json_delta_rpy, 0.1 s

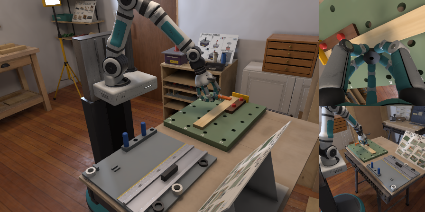R 519 266 977, 34 18 -92, -90 -22 -38, 28, tips 0 -23 146, 21 -8 146, 13 18 145, -13 17 146, -21 -7 146. Base. Camera 1155 -700 1523, -65 60 -46, 70 72 -5

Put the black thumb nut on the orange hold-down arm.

{"arm": {"position": {"x": -7.5, "y": 26.7, "z": 2.5}, "rotation": {"roll": -2.4, "pitch": 3.4, "yaw": 2.4}, "grip": 0.08}}
